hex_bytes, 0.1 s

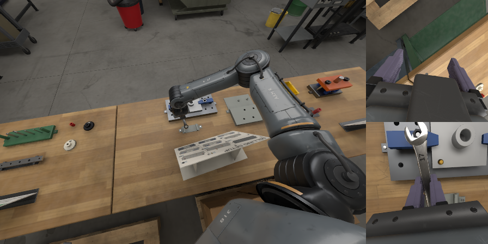R -11 683 409, 2 92 40, 94 -15 31, 17. L -458 661 -261, -34 94 5, -81 -32 50, 94. Base. Head -41 63. Camera 781, 0 89 45, 100 0 0

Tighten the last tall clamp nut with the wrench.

7FD800807800800800EBD800800800800800800000800800800800800
